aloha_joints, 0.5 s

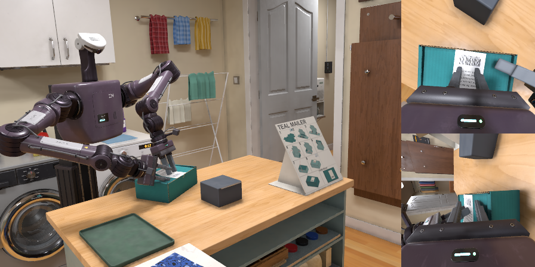R joints 55 70 -79 108 -16 22 140, 508 -115 953, 34 86 -38, 0 -40 -91, 31. L joints 114 0 -118 98 -61 0 7, 484 -46 942, 34 0 -94, 0 -100 0, 30. Torso joints 729. Base. Camera 1214 -1204 1366, -44 88 -20, 90 44 -5
[1.984, -0.001, -2.068, 1.706, -1.070, 0.001, 0.120, 0.27, 0.952, 1.215, -1.371, 1.892, -0.283, 0.377, 2.436, 0.28, 0.729, 0.000, 0.000, 0.000]

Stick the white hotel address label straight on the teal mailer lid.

[2.118, 0.211, -2.024, 1.911, -1.123, 0.044, 0.096, 0.27, 1.009, 1.391, -1.290, 1.963, -0.369, 0.500, 2.507, 0.29, 0.729, 0.000, 0.000, 0.000]
